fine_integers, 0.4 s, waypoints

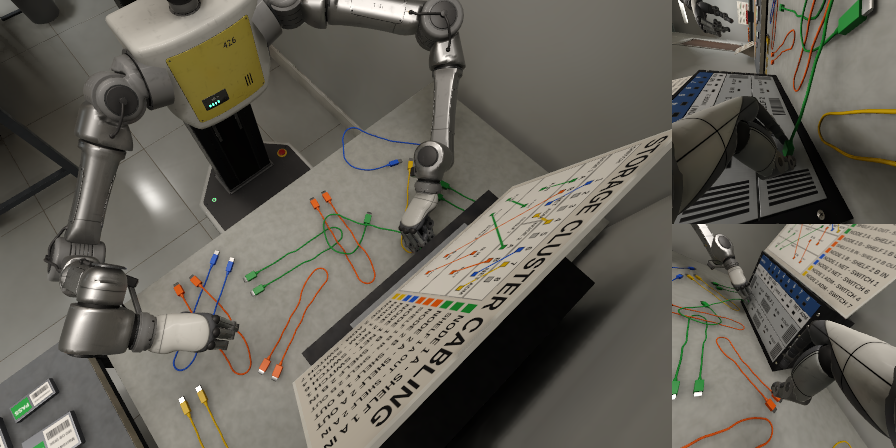R 620 -353 193, 13 22 -97, 67 70 25, 14, tips 15 29 134, 16 72 136, 7 47 80, -11 43 72. L 754 140 65, 73 -5 -69, 3 100 -4, 11, tips 16 -32 134, 17 -70 136, 7 -49 68, -11 -47 60. Base. Camera 830 -220 941, -29 24 -93, 65 76 -1
62045,-35260,19251,11299,28600,3940,1425,1500,2893,13419,1647,7167,13565,686,4710,7999,-1099,4310,7158,75430,14045,6534,79,23264,-646,1136,1552,-3200,13398,1678,-7046,13554,719,-4867,6803,-1071,-4682,6036,0,0,0

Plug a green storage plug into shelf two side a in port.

62050,-35254,19245,11297,28598,3928,1428,1515,2869,13442,1611,7189,13544,678,4704,7975,-1101,4310,7167,72907,14120,8222,181,23329,-692,989,1592,-3205,13409,1683,-6959,13552,721,-4641,7579,-1068,-4443,6937,6,4,5
